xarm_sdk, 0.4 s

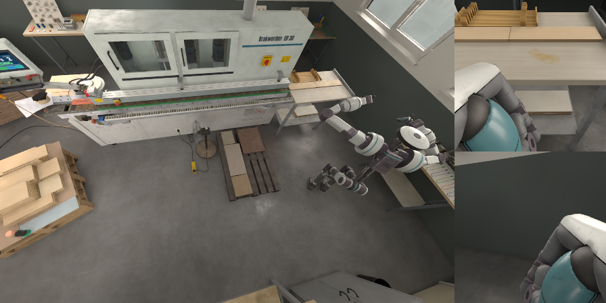R 734 -172 1093, 45 50 -74, 72 -69 -3, 0, tips 29 54 100, 26 59 153, 8 55 93. L 688 352 1097, 31 -38 -87, -56 -81 15, 0, tips 29 -54 100, 26 -60 154, 9 -55 93. Base. Camera -1315 1228 2396, 43 14 -89, 46 -89 9
right.set_servo_cartesian([734.4, -172.0, 1093.1, -177.8, -41.9, 44.7])
right.set_gripper_position(0)
right.move_thumb(29.5, 53.7, 100.1)
right.move_index(25.9, 59.1, 153.4)
right.move_middle(8.3, 54.7, 93.4)
left.set_servo_cartesian([688.2, 351.9, 1096.8, 170.2, -27.7, -30.0])
left.set_gripper_position(0)
left.move_thumb(29.5, -54.1, 99.9)
left.move_index(26.1, -59.9, 153.7)
left.move_middle(8.9, -54.6, 93.3)
base.move(0.0, 0.0, 0.0)

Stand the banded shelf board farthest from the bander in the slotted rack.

right.set_servo_cartesian([734.2, -171.2, 1093.5, -177.9, -42.0, 44.8])
right.move_index(25.6, 59.7, 153.4)
left.set_servo_cartesian([687.9, 352.8, 1096.6, 170.2, -27.7, -29.9])
left.move_thumb(29.5, -54.6, 99.7)
left.move_index(26.1, -59.3, 153.4)
base.move(119.6, 36.3, 10.8)
